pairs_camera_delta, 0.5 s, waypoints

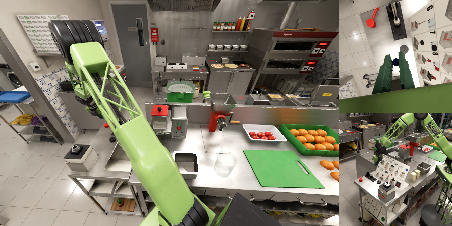R -525 36 1002, 2 58 81, 100 3 -5, 14. Camera 871, 0 -80 -60

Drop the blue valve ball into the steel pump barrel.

position x=-66 y=+102 z=-141 rotation rx=-15.5 ry=-0.6 rz=+0.8 grip=-4
